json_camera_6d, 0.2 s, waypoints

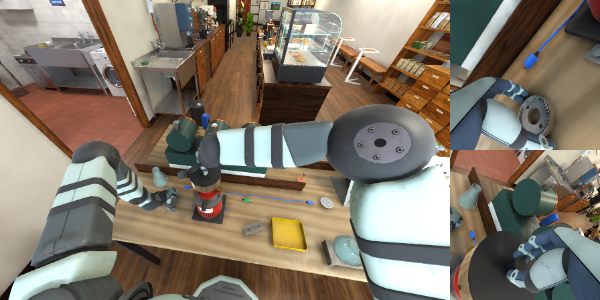R -77 70 558, 0 71 71, -34 -66 66, 16, tips 13 23 105, 21 51 106, 5 53 106, -9 34 51. L -275 264 796, -1 71 70, -9 70 -71, 69, tips 12 2 105, 20 -80 105, 5 -80 105, -8 -34 55. Base. Head 10 45. Camera 1564, 0 -71 -71
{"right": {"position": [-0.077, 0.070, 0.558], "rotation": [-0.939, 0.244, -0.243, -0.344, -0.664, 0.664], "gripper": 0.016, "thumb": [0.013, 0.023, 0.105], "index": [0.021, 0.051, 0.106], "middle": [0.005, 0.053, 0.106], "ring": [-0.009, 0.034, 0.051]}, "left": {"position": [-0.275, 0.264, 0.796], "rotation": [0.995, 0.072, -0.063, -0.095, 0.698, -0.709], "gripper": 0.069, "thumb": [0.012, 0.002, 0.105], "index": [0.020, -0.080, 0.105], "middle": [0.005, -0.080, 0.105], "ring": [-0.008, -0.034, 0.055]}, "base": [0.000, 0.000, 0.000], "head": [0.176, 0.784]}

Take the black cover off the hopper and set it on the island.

{"right": {"position": [-0.075, 0.061, 0.549], "rotation": [-0.939, 0.244, -0.243, -0.345, -0.662, 0.665], "gripper": 0.001, "thumb": [0.015, 0.045, 0.098], "index": [0.019, 0.041, 0.103], "middle": [0.005, 0.042, 0.101], "ring": [-0.009, 0.035, 0.050]}, "left": {"position": [-0.275, 0.264, 0.797], "rotation": [0.995, 0.072, -0.062, -0.095, 0.698, -0.710], "gripper": 0.070, "thumb": [0.013, 0.002, 0.105], "index": [0.020, -0.080, 0.105], "middle": [0.005, -0.080, 0.105], "ring": [-0.008, -0.033, 0.055]}, "base": [0.000, 0.000, 0.000], "head": [0.176, 0.784]}
